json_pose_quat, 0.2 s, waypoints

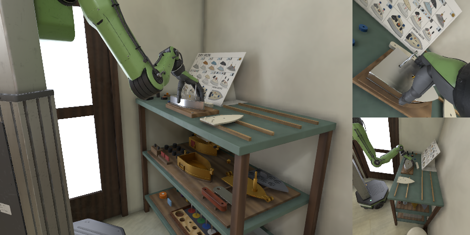R 476 -364 851, -7 -7 -99, 78 -62 -1, 96, tips 17 -9 123, 19 113 119, 4 109 125, -13 105 122. Base. Camera -547 -669 1050, 91 33 -26, 34 -94 -1
{"arm": {"position": [0.476, -0.364, 0.851], "rotation": [0.017, 0.900, 0.434, -0.047], "gripper": 0.096, "thumb": [0.017, -0.009, 0.123], "index": [0.019, 0.113, 0.119], "middle": [0.004, 0.109, 0.125], "ring": [-0.013, 0.105, 0.122]}, "base": [0.000, 0.000, 0.000]}

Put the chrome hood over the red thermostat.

{"arm": {"position": [0.477, -0.364, 0.849], "rotation": [0.016, 0.900, 0.434, -0.048], "gripper": 0.089, "thumb": [0.015, -0.004, 0.124], "index": [0.019, 0.110, 0.121], "middle": [0.004, 0.104, 0.126], "ring": [-0.012, 0.104, 0.123]}}
